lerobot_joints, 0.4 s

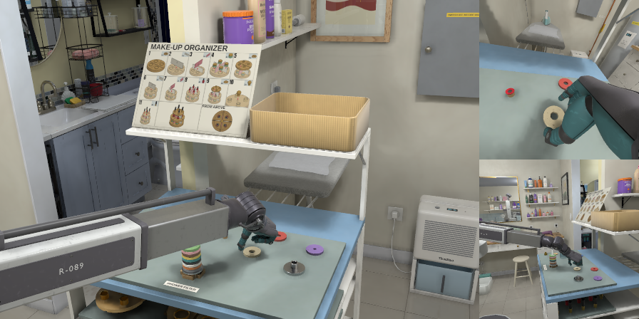R joints 19 81 207 28 -47 -5, 821 -162 57, 11 41 -90, 95 -31 -3, 37, tips 15 9 122, 15 86 123, 6 36 86, -9 31 78, -18 32 70. Torso joints 697. Base. Camera -277 -718 775, 83 44 -35, 46 -89 -4
{"j1.pos": 19.2, "j2.pos": 81.0, "j3.pos": 206.6, "j4.pos": 28.5, "j5.pos": -47.0, "j6.pos": -5.2, "grip.pos": 40, "thumb_x.pos": 15.2, "thumb_y.pos": 8.5, "thumb_z.pos": 122.3, "index_x.pos": 15.4, "index_y.pos": 85.6, "index_z.pos": 122.8, "middle_x.pos": 6.0, "middle_y.pos": 35.9, "middle_z.pos": 86.3, "ring_x.pos": -8.5, "ring_y.pos": 31.3, "ring_z.pos": 78.1, "little_x.pos": -17.8, "little_y.pos": 32.2, "little_z.pos": 69.8, "t1.pos": 697.0, "forward.pos": 0.0, "left.pos": 0.0, "turn_left.pos": 0.0}

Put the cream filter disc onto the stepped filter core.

{"j1.pos": 19.1, "j2.pos": 80.3, "j3.pos": 209.0, "j4.pos": 28.6, "j5.pos": -45.7, "j6.pos": -5.3, "grip.pos": 40, "thumb_x.pos": 15.1, "thumb_y.pos": 8.6, "thumb_z.pos": 122.3, "index_x.pos": 15.3, "index_y.pos": 84.9, "index_z.pos": 123.0, "middle_x.pos": 5.9, "middle_y.pos": 36.0, "middle_z.pos": 86.1, "ring_x.pos": -8.5, "ring_y.pos": 31.1, "ring_z.pos": 77.5, "little_x.pos": -17.5, "little_y.pos": 32.3, "little_z.pos": 70.0, "t1.pos": 697.0, "forward.pos": 0.0, "left.pos": 0.0, "turn_left.pos": 0.0}
